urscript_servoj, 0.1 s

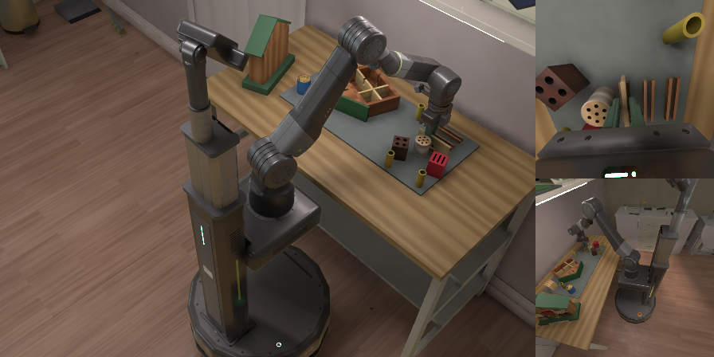R joints 13 46 72 0 62 76, 600 -197 60, 0 0 -100, 100 1 0, 16. Torso joints 379. Base. Camera -716 -842 1387, 44 49 -75, 74 -67 0
servoj([0.2354, 0.7990, 1.2529, -0.0035, 1.0901, 1.3311])
rq_move(219)
set_torso([0.379])
set_base([0.000, 0.000, 0.0000])

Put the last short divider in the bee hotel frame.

servoj([0.2363, 0.7992, 1.2529, -0.0032, 1.0906, 1.3345])
